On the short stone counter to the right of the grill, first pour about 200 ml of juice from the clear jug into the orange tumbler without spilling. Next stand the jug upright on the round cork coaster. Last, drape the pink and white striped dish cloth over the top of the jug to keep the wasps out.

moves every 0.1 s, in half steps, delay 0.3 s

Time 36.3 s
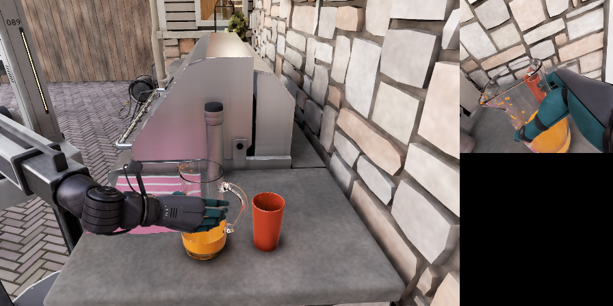C527 R481607389533548581593496465093t518485621i519601620m502599622r487598620l472591603e417587371

R493504497
R495504497
R497504496
R497506496
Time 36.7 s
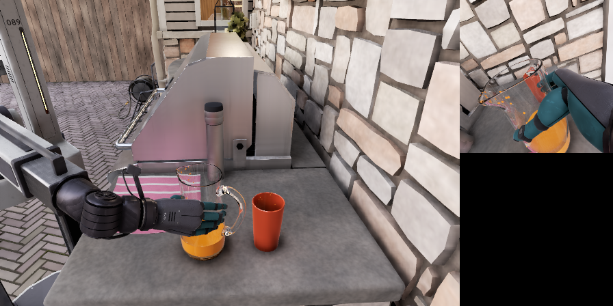C527 R480609389533548581593495465093t520485621i519600620m502599622r487597620l472591603e416589371

R498508498
R500494498
Rt501552498
hold
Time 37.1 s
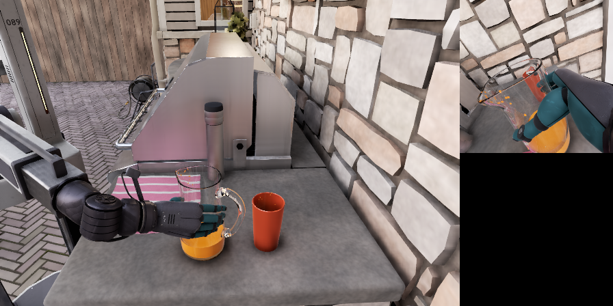C527 R479611389534548581593494465093t521485621i520600620m502599622r487597619l472591603e416590371

hold
hold
hold
R500500498t501529503i500484503m501489500r500496501
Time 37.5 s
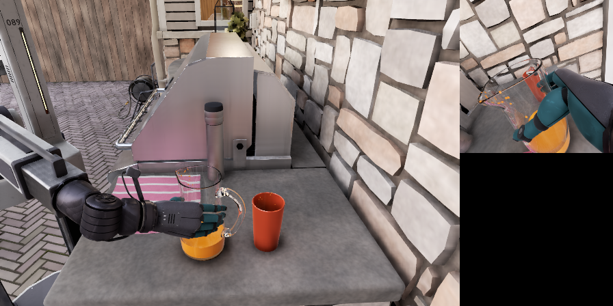C527 R480610389534548581593494465093t520485621i519600620m502599622r487597620l472591603e416590371

Rt500503501i500499500m500499500r500499500
Rt500499500i500501500m500501500r500501500l500501500
Rt500499499l500501499
Rt501500499i500500499m500501500r500501500l500502499
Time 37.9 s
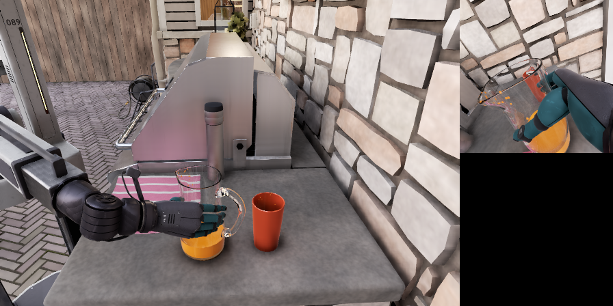C527 R480610389534548581593494465093t520485621i519601620m502599622r487598619l472591603e416590371

Rt501500499i500500499r500501500l500502499
Rt501497497i500504497m500504500r500504500l500505498
Rt498496496i501509495m501510498r500510498l500511494
Rt497493494i501513492m501515493r500515494l500515491
